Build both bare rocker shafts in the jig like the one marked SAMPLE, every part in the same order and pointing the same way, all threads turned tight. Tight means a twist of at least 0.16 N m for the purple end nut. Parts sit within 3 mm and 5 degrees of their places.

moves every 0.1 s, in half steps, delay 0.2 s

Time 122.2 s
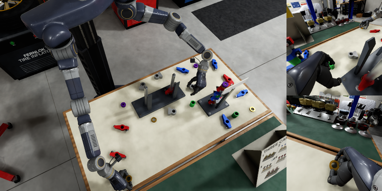C560 R476770273540589521547500412019t517523607i517569608m506544563r490542556l478541551e411711355 L571749404454588489476500597033t515486625i515420625m506457574r490460566l478461559e540685491

R512466530500502500500m500500502r500500502l501500502
R517460543500504500500
R524450562500506500500
R530442576500508500500
R536438588500508500500t500502499i501496499
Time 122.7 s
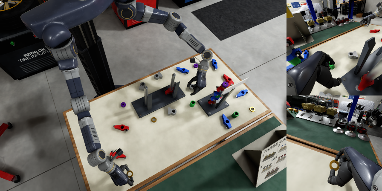C560 R479760281541589520545500410019t517523607i517569608m506544567r490542560l479541554e409718364 L571749404454588489476500597033t515486625i515420625m506457574r490460566l478461559e540685491

R540438594500506500500i501495498r500500499l500500499
R542440598501508498500t500503499m500500499r500500498
R542442598503508499500i501494498m500500498l500500498
R543444600502508501500m500500497r500501498l500501498
R544446603500508500500r500501498
